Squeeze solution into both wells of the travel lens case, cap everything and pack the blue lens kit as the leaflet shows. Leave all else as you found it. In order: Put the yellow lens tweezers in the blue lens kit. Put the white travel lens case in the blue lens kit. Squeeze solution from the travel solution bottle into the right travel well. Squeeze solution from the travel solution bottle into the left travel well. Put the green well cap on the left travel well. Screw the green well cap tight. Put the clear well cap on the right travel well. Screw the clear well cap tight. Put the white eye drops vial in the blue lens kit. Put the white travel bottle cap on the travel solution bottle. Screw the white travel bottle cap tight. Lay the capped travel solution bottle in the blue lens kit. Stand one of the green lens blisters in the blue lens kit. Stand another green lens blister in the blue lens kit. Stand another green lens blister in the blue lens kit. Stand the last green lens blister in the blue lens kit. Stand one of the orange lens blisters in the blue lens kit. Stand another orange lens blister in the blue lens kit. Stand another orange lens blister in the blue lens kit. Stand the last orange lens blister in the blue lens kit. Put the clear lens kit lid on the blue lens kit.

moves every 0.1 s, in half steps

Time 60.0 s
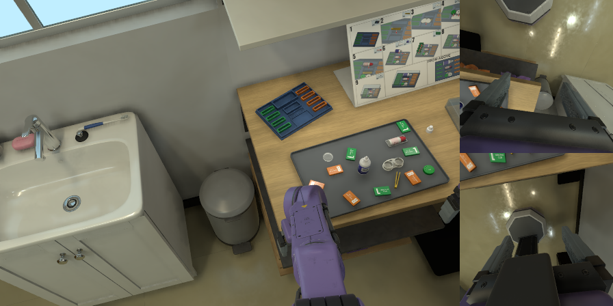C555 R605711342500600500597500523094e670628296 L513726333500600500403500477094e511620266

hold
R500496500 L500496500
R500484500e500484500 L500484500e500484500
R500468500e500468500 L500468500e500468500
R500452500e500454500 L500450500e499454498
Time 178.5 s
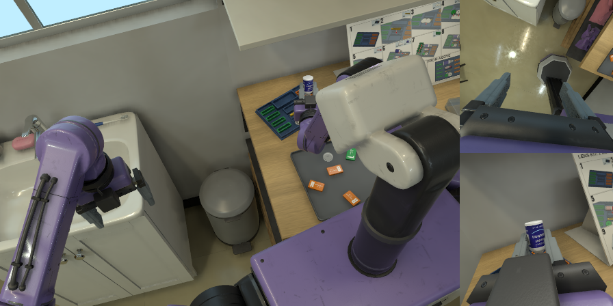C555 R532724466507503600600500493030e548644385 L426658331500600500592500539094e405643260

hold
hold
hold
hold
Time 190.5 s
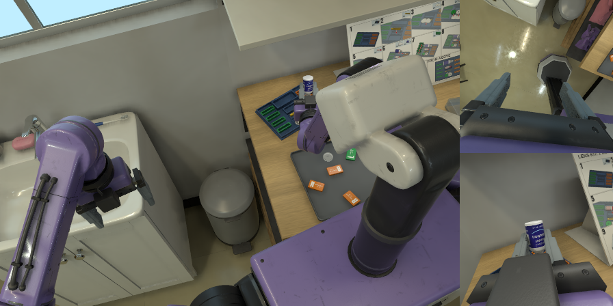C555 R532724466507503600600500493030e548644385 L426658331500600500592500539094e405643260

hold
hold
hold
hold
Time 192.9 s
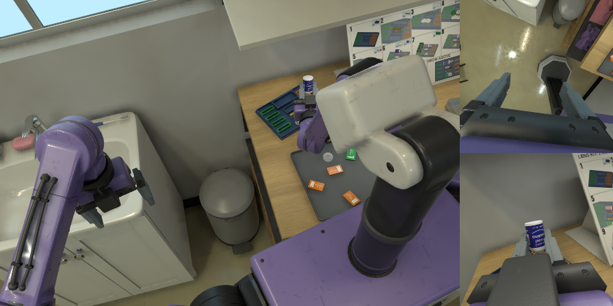C555 R532724466507503600600500493030e548644385 L426658331500600500592500539094e405643260

hold
hold
hold
hold
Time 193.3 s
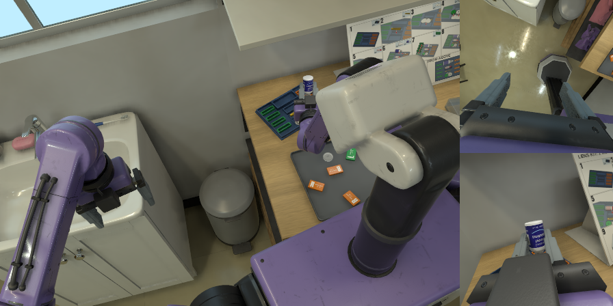C555 R532724466507503600600500493030e548644385 L426658331500600500592500539094e405643260

hold
hold
hold
hold
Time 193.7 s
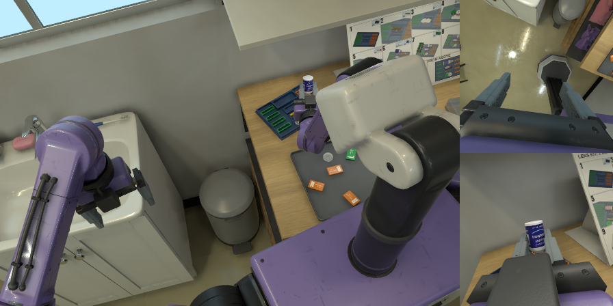C555 R532724466507503600600500493030e548644385 L426658331500600500592500539094e405643260

hold
hold
hold
hold
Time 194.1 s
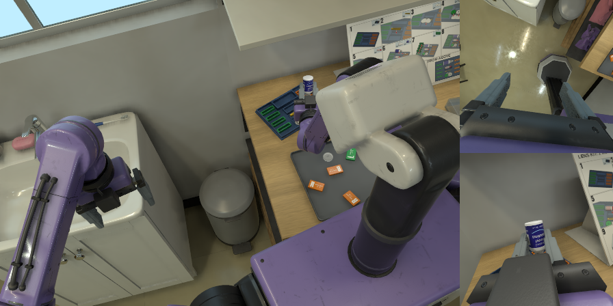C555 R532724466507503600600500493030e548644385 L426658331500600500592500539094e405643260

hold
hold
hold
hold
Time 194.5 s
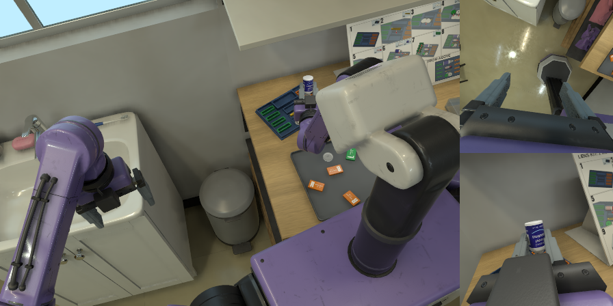C555 R532724466507503600600500493030e548644385 L426658331500600500592500539094e405643260

hold
hold
hold
hold
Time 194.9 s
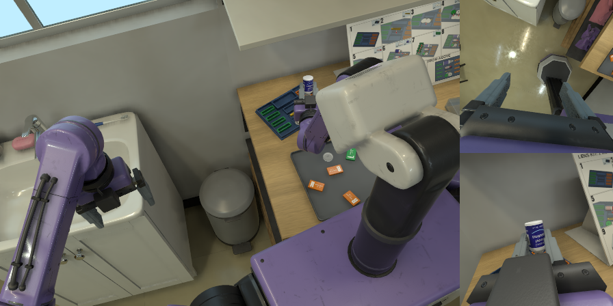C555 R532724466507503600600500493030e548644385 L426658331500600500592500539094e405643260

hold
hold
hold
hold
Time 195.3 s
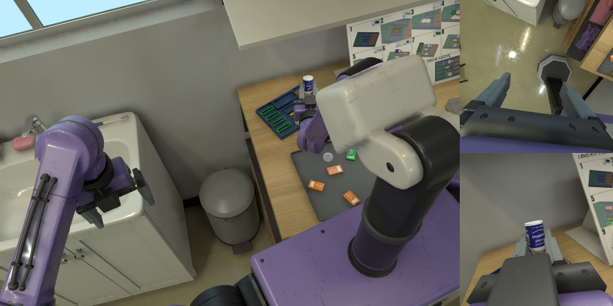C555 R532724466507503600600500493030e548644385 L426658331500600500592500539094e405643260

hold
hold
hold
hold
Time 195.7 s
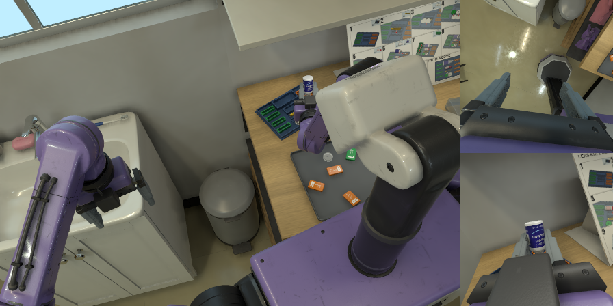C555 R532724466507503600600500493030e548644385 L426658331500600500592500539094e405643260

hold
hold
hold
hold
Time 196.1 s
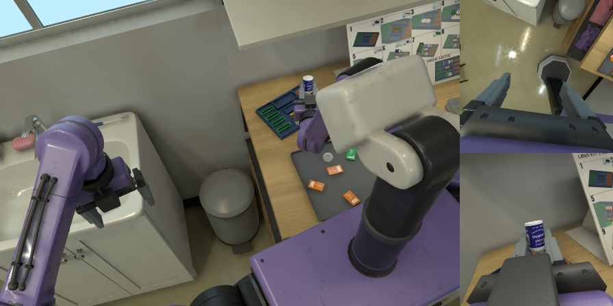C555 R532724466507503600600500493030e548644385 L426658331500600500592500539094e405643260

hold
hold
hold
hold
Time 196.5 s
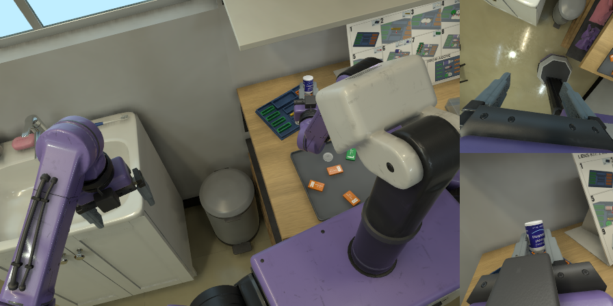C555 R532724466507503600600500493030e548644385 L426658331500600500592500539094e405643260

hold
hold
hold
hold
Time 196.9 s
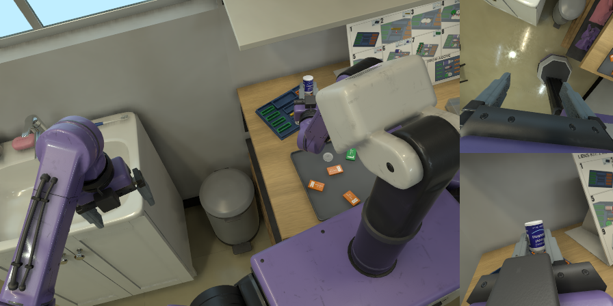C555 R532724466507503600600500493030e548644385 L426658331500600500592500539094e405643260

hold
hold
hold
hold
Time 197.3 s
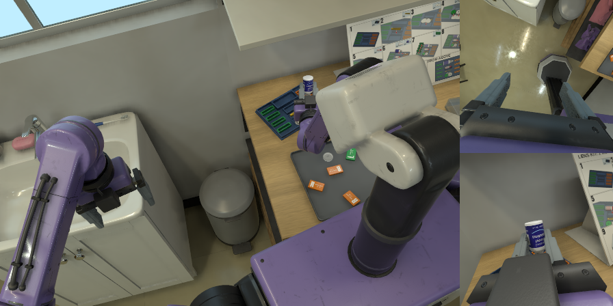C555 R532724466507503600600500493030e548644385 L426658331500600500592500539094e405643260

hold
hold
hold
hold
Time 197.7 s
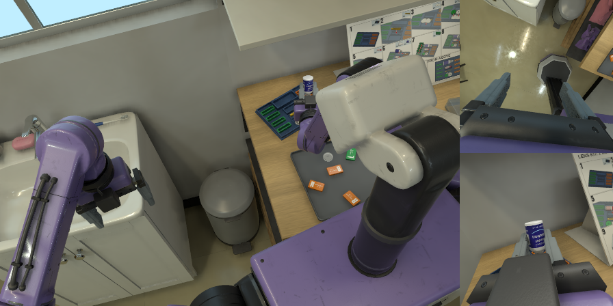C555 R532724466507503600600500493030e548644385 L426658331500600500592500539094e405643260

hold
hold
hold
hold
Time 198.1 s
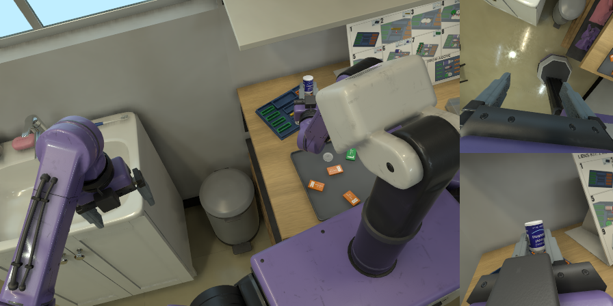C555 R532724466507503600600500493030e548644385 L426658331500600500592500539094e405643260

hold
hold
hold
hold
